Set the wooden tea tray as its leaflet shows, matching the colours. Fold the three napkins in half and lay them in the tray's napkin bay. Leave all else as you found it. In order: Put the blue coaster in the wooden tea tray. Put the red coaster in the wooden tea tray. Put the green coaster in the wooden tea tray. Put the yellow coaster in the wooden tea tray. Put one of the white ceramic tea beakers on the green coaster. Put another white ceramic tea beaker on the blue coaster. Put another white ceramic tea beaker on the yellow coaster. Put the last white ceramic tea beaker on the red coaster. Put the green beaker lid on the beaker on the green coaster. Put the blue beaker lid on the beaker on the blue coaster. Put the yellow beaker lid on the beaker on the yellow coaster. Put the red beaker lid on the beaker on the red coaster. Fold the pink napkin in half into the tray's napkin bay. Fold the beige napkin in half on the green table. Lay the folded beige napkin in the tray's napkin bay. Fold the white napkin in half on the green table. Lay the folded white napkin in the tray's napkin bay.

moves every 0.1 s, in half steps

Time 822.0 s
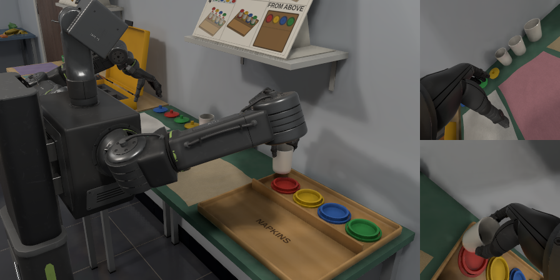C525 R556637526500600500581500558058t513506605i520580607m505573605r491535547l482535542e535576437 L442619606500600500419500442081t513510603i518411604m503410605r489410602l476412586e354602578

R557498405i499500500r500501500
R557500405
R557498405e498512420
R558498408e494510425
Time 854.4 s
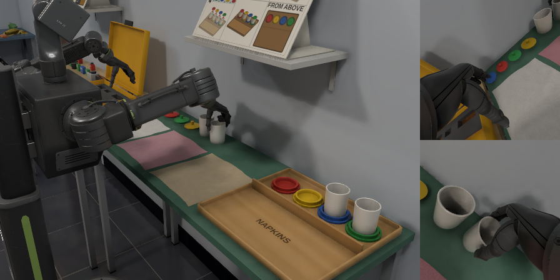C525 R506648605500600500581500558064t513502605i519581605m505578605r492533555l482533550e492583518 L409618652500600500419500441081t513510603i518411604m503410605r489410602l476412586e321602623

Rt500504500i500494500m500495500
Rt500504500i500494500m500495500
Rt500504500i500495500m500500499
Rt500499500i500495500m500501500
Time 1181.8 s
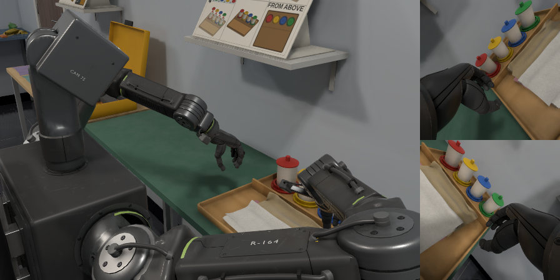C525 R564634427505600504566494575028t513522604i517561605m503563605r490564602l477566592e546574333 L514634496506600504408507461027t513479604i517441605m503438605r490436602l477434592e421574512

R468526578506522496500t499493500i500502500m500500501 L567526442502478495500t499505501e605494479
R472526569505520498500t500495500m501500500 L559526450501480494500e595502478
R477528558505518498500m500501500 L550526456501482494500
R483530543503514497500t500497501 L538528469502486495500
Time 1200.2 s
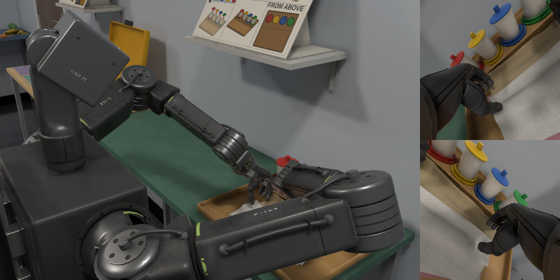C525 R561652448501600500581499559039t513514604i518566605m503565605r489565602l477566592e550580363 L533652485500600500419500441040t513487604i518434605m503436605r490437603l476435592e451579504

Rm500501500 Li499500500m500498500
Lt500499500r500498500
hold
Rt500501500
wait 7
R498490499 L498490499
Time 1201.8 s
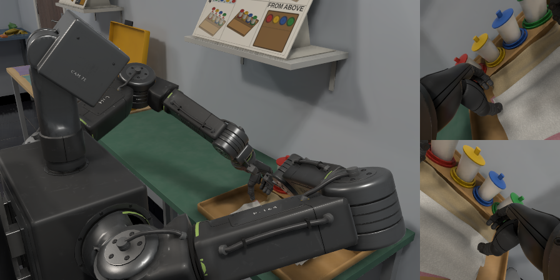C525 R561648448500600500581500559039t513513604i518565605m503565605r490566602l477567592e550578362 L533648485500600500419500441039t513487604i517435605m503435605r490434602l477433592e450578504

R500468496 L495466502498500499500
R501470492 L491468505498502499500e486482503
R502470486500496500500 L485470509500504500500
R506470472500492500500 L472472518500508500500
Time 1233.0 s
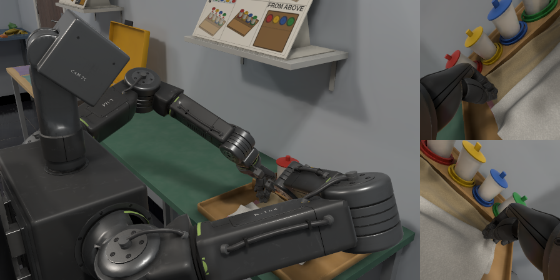C525 R563652449503600502581496559000t511538605i517541605m503543607r489538602l477540592e550581364 L536653486496600497419495441000t512464605i518457606m503458606r489458602l477457591e453581503

L504494502502500496500t500498499m499500500
R500498500 L502496501t500497498i500502499m500501499
Lt501496498
Lt501495498i500503499
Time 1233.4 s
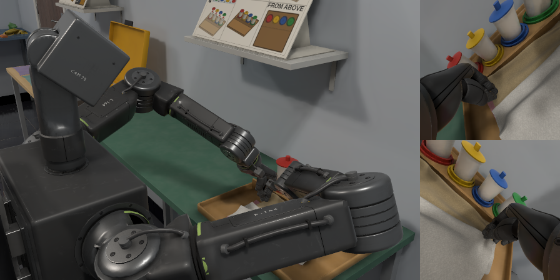C525 R564652450503600502581496559000t511538605i517541605m503543607r489538602l477540592e550581364 L537653487497600498419496441000t512463604i519457606m503458605r489458602l477456591e453581503

Lm501501500
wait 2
L495498498501500498500t501500500i500499500m500498500r500496500l499496501
L493498497503500497500t500509501i500492501m499491500r500493500l499492501
L489500495504500495500t500514500i500490500m500487500r500488500l499489500e498492499
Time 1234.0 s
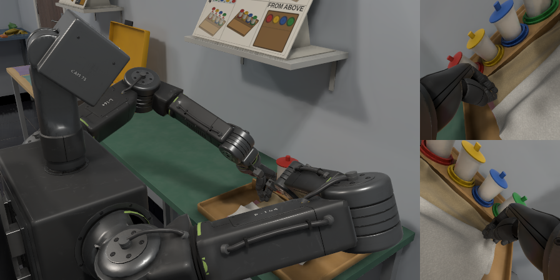C525 R564652450503600502581496559000t511538605i517541605m503543607r489538602l477540592e550581364 L536653487498600498419497441001t512467604i519454606m503453605r489453602l476451592e453581503

L489500495504500495500t500513500i500485501r500492500l500489500e498492499
L489500495502500495500t501508500i499492499m500492500r500491500e495496502
L489500495502500495500r500495500l501495500
L488500497504500495500
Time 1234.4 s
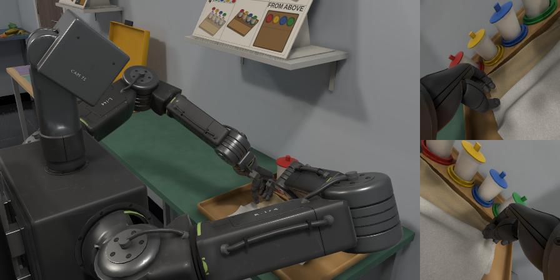C525 R564652450503600502581496559000t511538605i517541605m503543607r489538602l477540592e550581364 L535653486501600500419501441021t513478604i518444605m503443605r489443602l477442592e452580504

L486500496504500495500
L487498494
R498498499 L487498494504500495500
L489500495
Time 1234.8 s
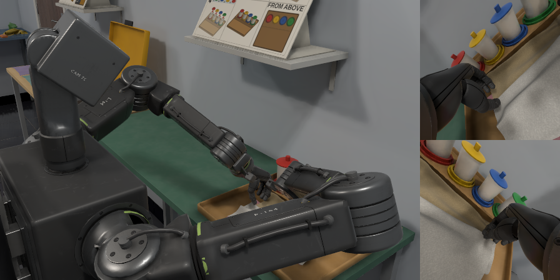C525 R564652450503600502581496559000t511538605i517541605m503543607r489538602l477540592e550581364 L533653485503600502419504441022t513478604i518444605m503443605r489443602l477441592e451580504

L489500495504500495500
L491502496
L491504496502500496500
L493508497
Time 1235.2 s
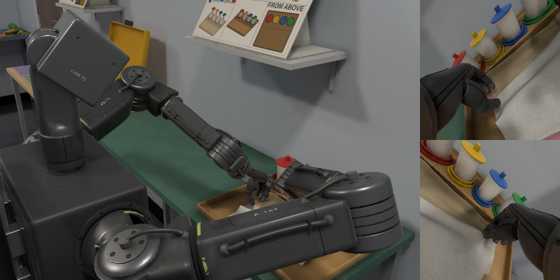C525 R564652450503600502581496559000t511538605i517541605m503543607r489538602l477540592e550581364 L532653485505600504419506441022t513478604i518444605m503443605r489443602l477441592e450580505

L495510498501500498500
L496512498
L498514499
L498514499
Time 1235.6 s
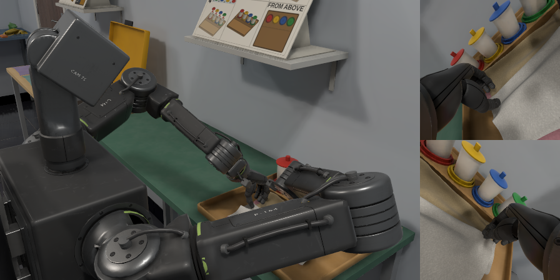C525 R564652450503600502581496559000t511538605i517541605m503543607r489538602l477540592e550581364 L532656485506600504419507441022t513478604i518444605m503443605r489443602l477441592e450581505

L498514499
L498514499
L498514499
hold
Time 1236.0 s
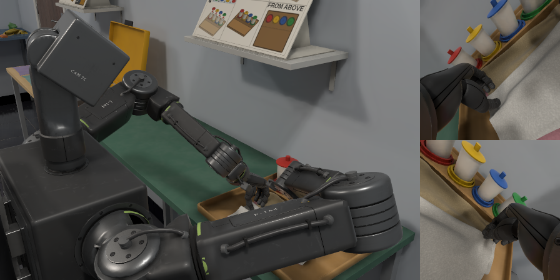C525 R564652450503600502581496559000t511538605i517541605m503543607r489538602l477540592e550581364 L532658485506600504419507441022t513478604i518444605m503443605r489443602l477441592e451583505

hold
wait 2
L497502497t500498500i500502500m500503500r500502500l500503500
L493502495t500495500i500504500m500505500r500505500l500505500
L492502494i500504500m500506500
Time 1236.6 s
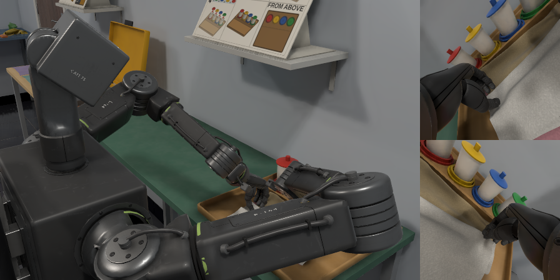C525 R563652450503600502581496559000t511538605i517541605m503543607r489538602l477540592e550581364 L531658485506600504419507441018t513476604i518446605m503445606r489445602l477443592e451583505

L492502494i500504500m500506500r500505500l500505500
L492502494t500497500i500505500m500506500r500505500l500505500
L492502494t500497500m500506499r500505500l500505500
L492502494t500497501i500505500m500506500r500505500l500506500
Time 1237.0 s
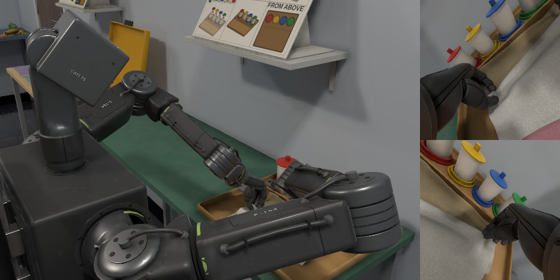C525 R564652450503600502581496559000t511538605i517541605m503543607r489538602l477540592e550581364 L530658484506600504419507441007t512471604i518450605m503452606r489451602l477449592e451583506

L492502494t500497501i500505500m500506500r500505500l500506500
L490502493t500497500i500506500m500505500r500505500l500506500
L490502493t500495500i499507499m500506499r500505500l500506500
Lt500495500i499508498m500506499r500505500l500505500
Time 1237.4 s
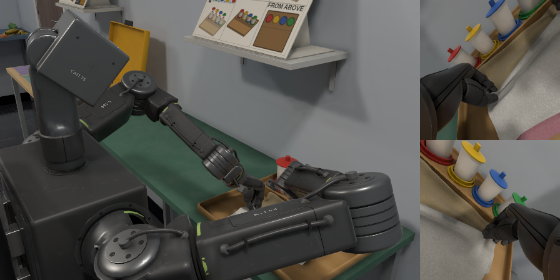C525 R563652450503600502581496559000t511538605i517541605m503543607r489538602l477540592e550581364 L529658483506600504419507441001t513468605i518453606m503457606r489456602l477456592e450583506

Lt500494500i499504499r500505500
Lt500493498i499507498m501504498
Lt501484494i499512496m502507497
Lt502476489i498517493m502510495
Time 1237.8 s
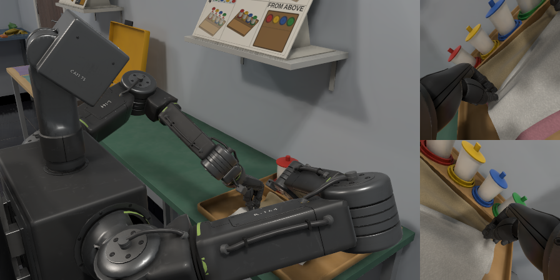C525 R563652450503600502581496559000t511538605i517541605m503543607r489538602l477540592e550581364 L529658483506600504419507441000t513467605i518454606m503458607r489462602l476460592e450583506

Lt503474488i498518493
hold
Li496510495m500511494
hold
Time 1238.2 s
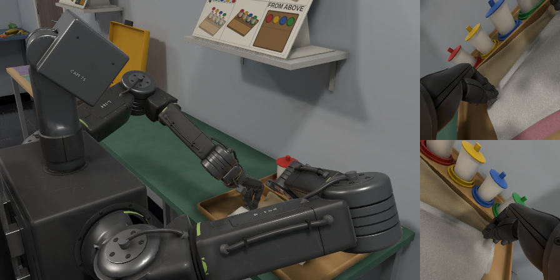C525 R563652450503600502581496559000t511538605i517541605m503543607r489538602l477540592e550581364 L529658483506600504419507441000t512462604i518462604m504458607r489462602l476460592e450583506

Li499510495
Lt505479490i501511495
hold
L497502501
L497498501
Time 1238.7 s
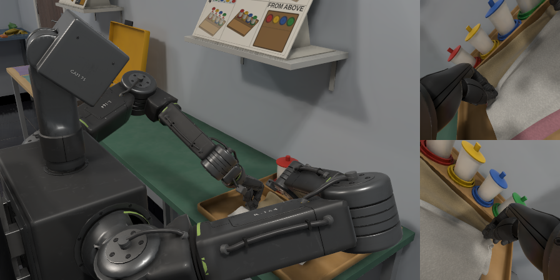C525 R563652450503600502581496559000t511538605i517541605m503543607r489538602l477540592e550581364 L529658483506600504419507441000t510462604i517462604m502457607r489462602l476460592e450583506

L499494502
L501490503
L502488501
L502486501e502488496
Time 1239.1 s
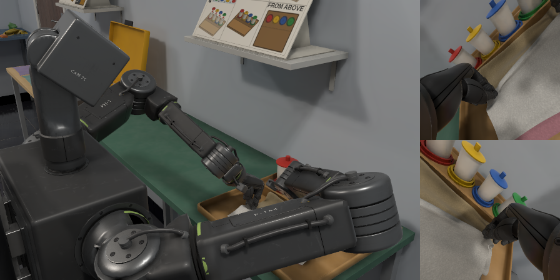C525 R564652450503600502581496559000t511538605i517541605m503543607r489538602l477540592e550581364 L529657483506600504419507441000t510462604i517462604m502457607r489462602l476460592e450583506

L504486502
L505486502499500502500
L505488502
L507488503
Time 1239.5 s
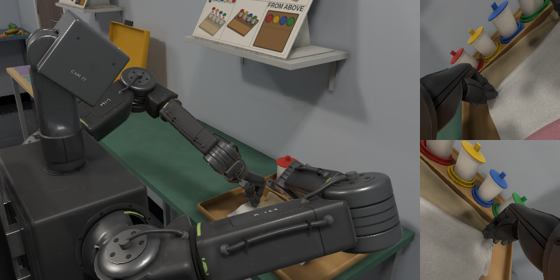C525 R564652450503600502581496559000t511538605i517541605m503543607r489538602l477540592e550581364 L530655484505600504419506441000t510462604i517462604m502457607r489462602l476460592e450581505

L507488503499500502500
L507488503497500501500
L507490505
L507490505498500504500
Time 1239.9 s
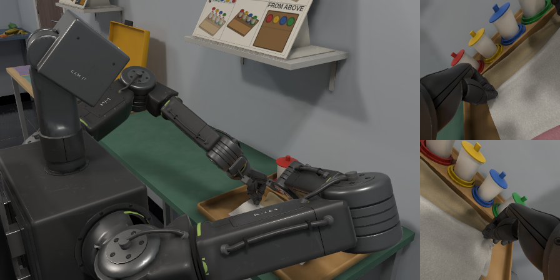C525 R564652450503600502581496559000t511538605i517541605m503543607r489538602l477540592e550581364 L531654484504600503419505441000t510462604i517462604m502457607r489462602l476460592e450580505

L507490505
L505492502
hold
hold
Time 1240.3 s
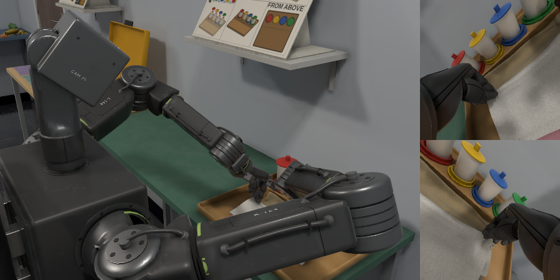C525 R564652450503600502581496559000t511538605i517541605m503543607r489538602l477540592e550581364 L532653485503600502419504441000t510462604i517462604m502457607r489462602l476460592e451580505

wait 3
R502500501 L503500499
R505500502 L505500498
R507500503 L509500500
R507502503e499498508 L509500500498502499500
